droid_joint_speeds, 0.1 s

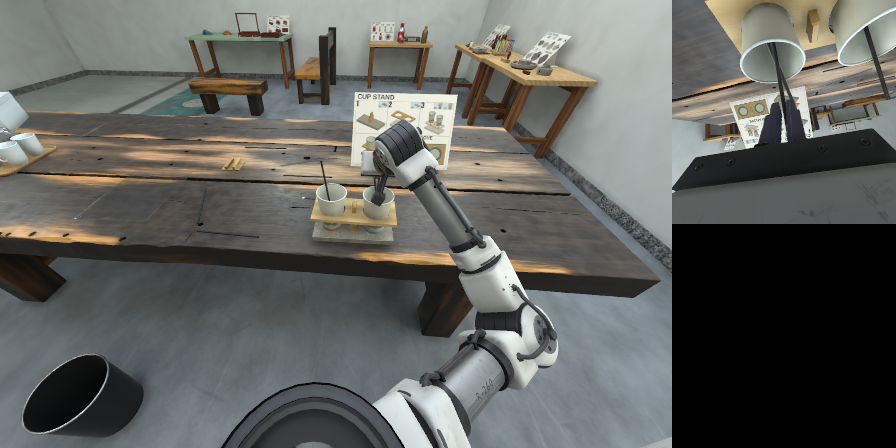R joints 76 74 -58 114 55 -91 37, 775 -252 215, 69 -19 -70, 28 96 1, 9. Torso joints 547. Base. Camera 251 -17 563, 71 -15 -68, -21 -98 0

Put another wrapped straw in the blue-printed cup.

[-0.01, -0.06, 0.01, -0.03, -0.01, 0.01, -0.03, 1.00, 0.006, 0.000, 0.000, 0.00]
